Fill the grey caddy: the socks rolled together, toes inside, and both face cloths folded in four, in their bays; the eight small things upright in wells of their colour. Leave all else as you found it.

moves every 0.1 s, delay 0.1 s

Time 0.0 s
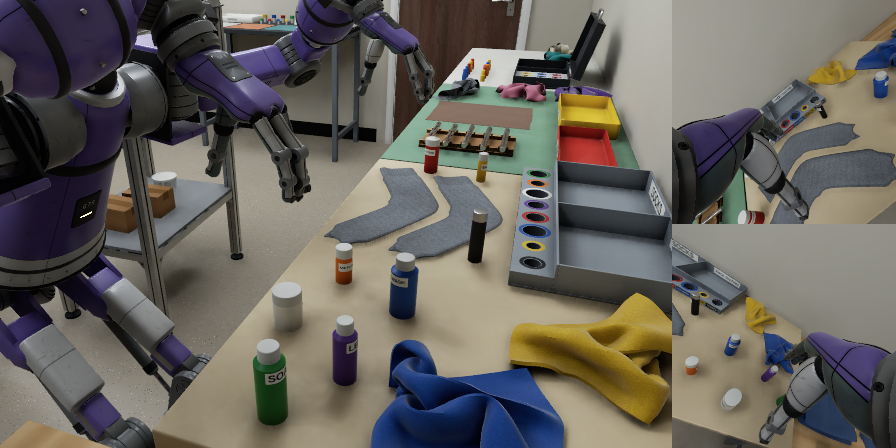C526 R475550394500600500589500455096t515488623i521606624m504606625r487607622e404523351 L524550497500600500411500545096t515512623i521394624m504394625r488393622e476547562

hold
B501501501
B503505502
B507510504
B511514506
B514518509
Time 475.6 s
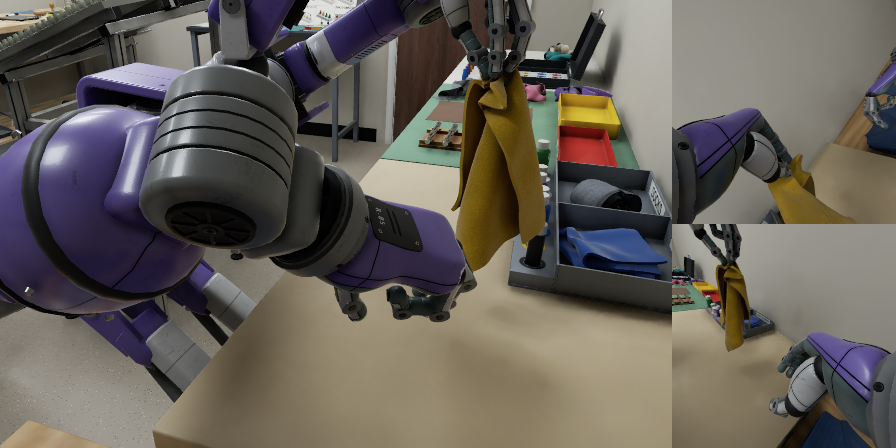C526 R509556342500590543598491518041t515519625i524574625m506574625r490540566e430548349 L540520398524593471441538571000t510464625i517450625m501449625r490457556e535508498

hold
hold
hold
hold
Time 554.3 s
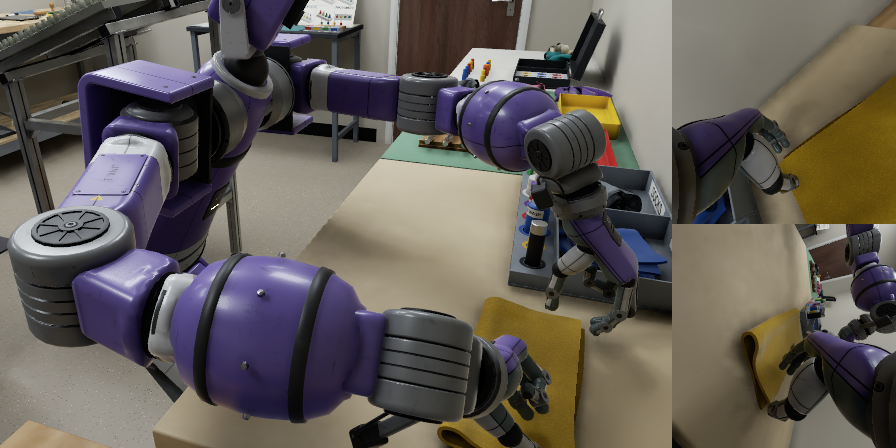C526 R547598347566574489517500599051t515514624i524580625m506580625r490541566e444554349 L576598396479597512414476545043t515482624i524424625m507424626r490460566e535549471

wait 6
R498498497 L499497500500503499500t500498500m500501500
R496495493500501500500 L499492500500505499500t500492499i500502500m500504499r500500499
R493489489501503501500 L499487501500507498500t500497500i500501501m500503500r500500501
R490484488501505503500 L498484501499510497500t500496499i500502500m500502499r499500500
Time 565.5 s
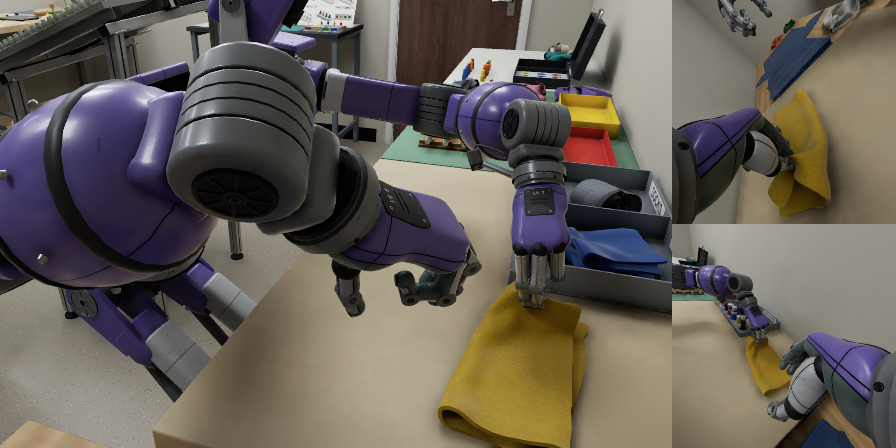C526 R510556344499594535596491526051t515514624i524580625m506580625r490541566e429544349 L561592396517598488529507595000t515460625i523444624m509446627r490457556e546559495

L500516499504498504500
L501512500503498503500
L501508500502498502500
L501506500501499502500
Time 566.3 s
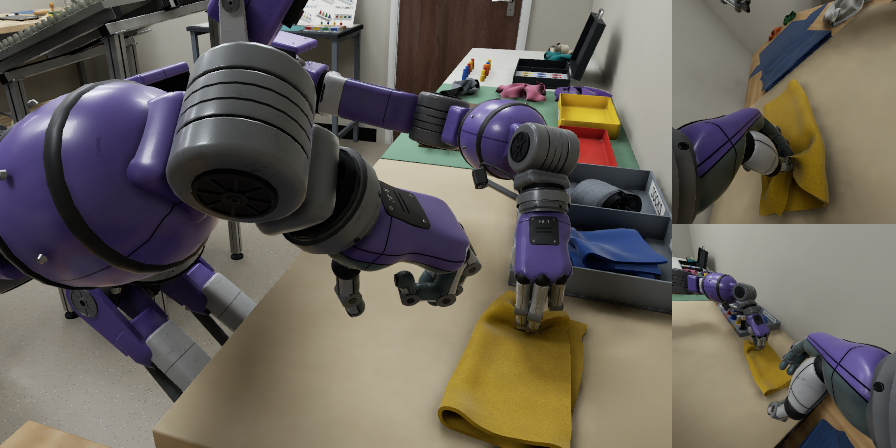C526 R510556344499594535596491526051t515514624i524580625m506580625r490541566e429544349 L561600396510599495525503597000t515460625i523444624m509446627r490457556e545562491

Lt501494496i500494500m498501497r500502504
Lt500518500i500481502m499482499r500503507
Lt500527500i500478502m500480499r500501506
Lt499529500m500477500r500500506
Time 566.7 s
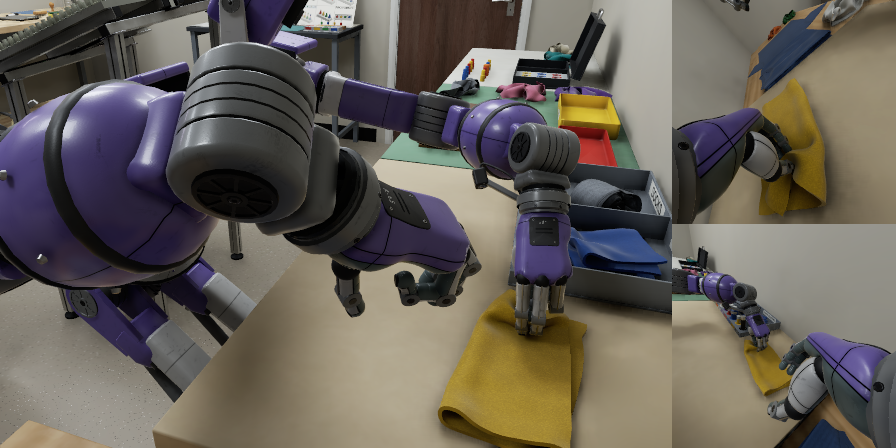C526 R510556344499594535596491526051t515514624i524580625m506580625r490541566e429544349 L561601396510599496525502597018t516467624i523431625m507436625r490459561e545561491

Lt500515500m500489500r500500504
Lt500504500
Lt500499500
Lt500498500
hold
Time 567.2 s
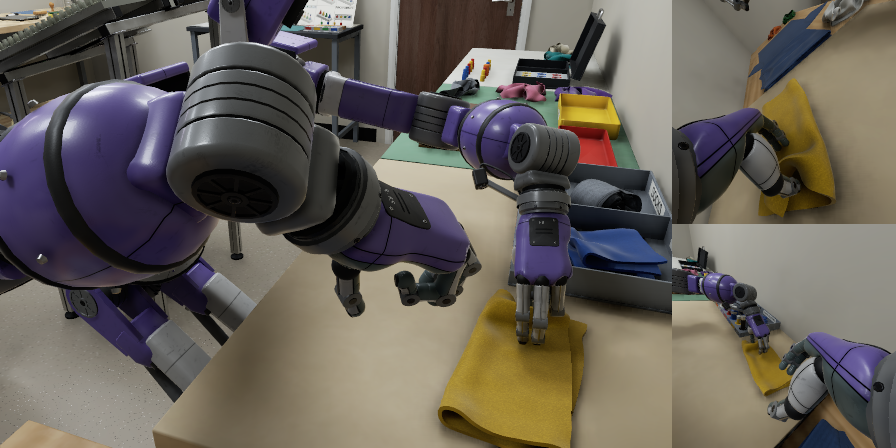C526 R510556344499594535596491526051t515514624i524580625m506580625r490541566e429544349 L561601396510599496525502597050t515486625i523421626m507420625r490459566e545561491

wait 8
Lt500495500i500505500m500505500
L500500501
L501500503t500495500i500505500m500505500
L502500504t500497499
L503500504t500490499i500506499m500505499r500500498
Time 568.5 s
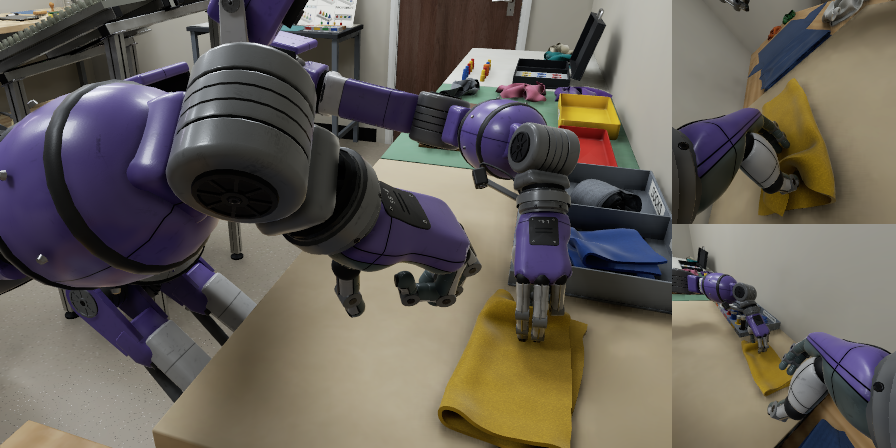C526 R510556344499594535596491526051t515514624i524580625m506580625r490541566e429544349 L562601397510599496525502597040t515481625i523426626m506426625r490459566e545561492

L503500505t500499500i500501500m500501500r500501500
L503500505i500499500
L502499504r500500501
L501499502t500502500m500499500
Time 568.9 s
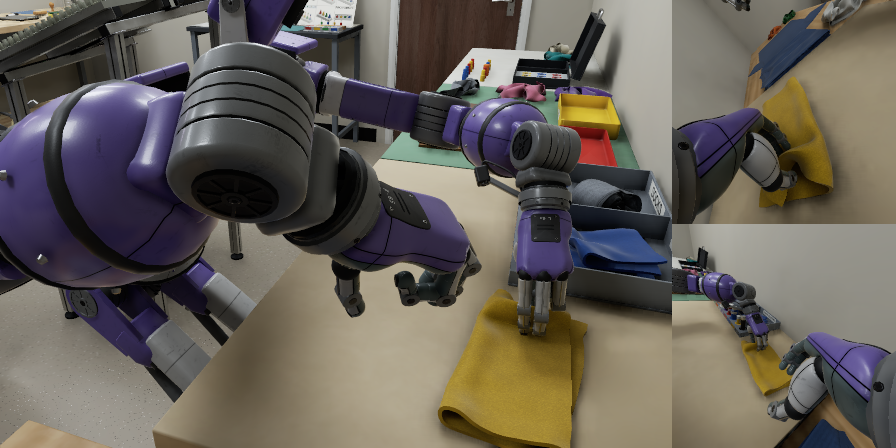C526 R510556344499594535596491526051t515514624i524580625m506580625r490541566e429544349 L563601399510599496525502597036t515478624i523427626m506427625r490460566e546562494

L501500501
hold
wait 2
L500501500
L500503500
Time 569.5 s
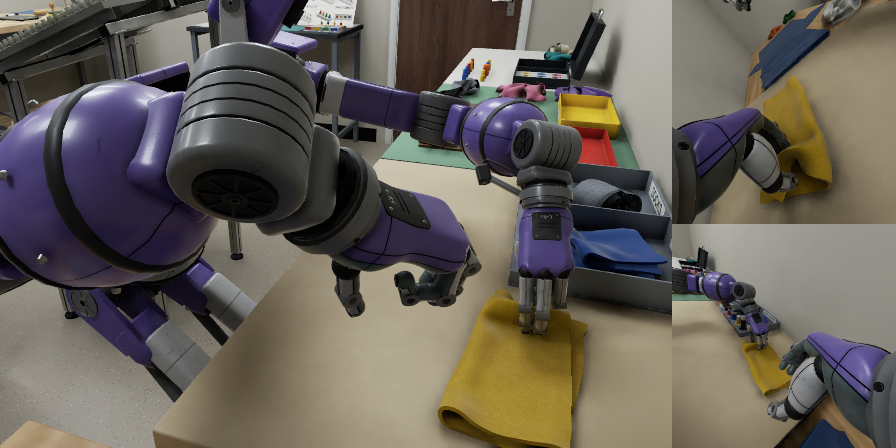C526 R510556344499594535596491526051t515514624i524580625m506580625r490541566e429544349 L563601400510599496525502597037t515479624i524427626m507427625r490460566e546562494

L500504500
L500504500
L500504500
L500505500
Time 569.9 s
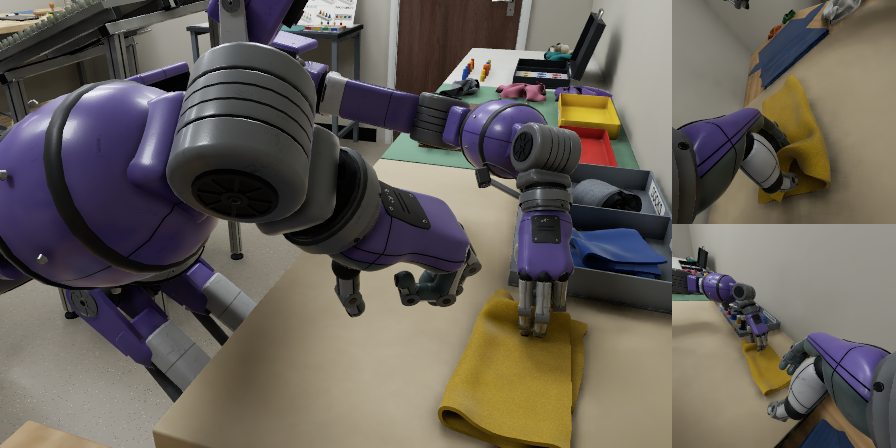C526 R510556344499594535596491526051t515514624i524580625m506580625r490541566e429544349 L563602399510599495525502597037t515479624i523427625m507427625r490460566e545563494

L500505500
L500505501
Li501499500
hold
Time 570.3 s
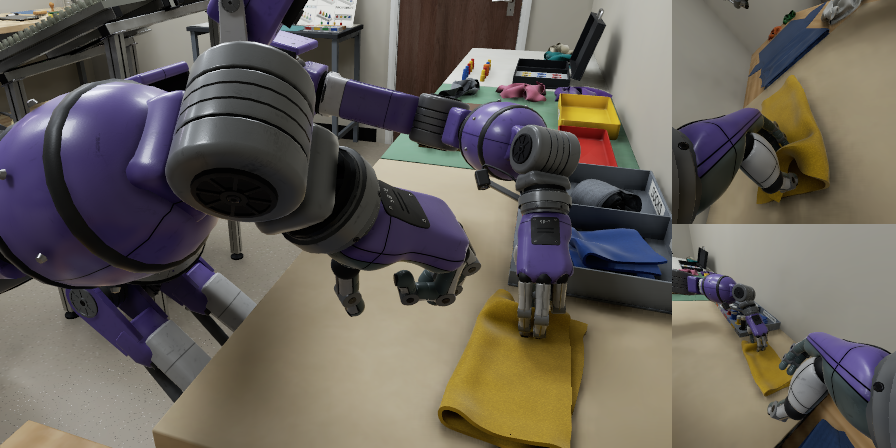C526 R510556344499594535596491526051t515514624i524580625m506580625r490541566e429544349 L563602399510599495525503597037t515480624i523427625m506427625r490460566e546563494

L500505500i501499500
Lm500499500
hold
Li501498501
hold
Lt500495500i500503500m500504500
Li500504500
Lm500504500
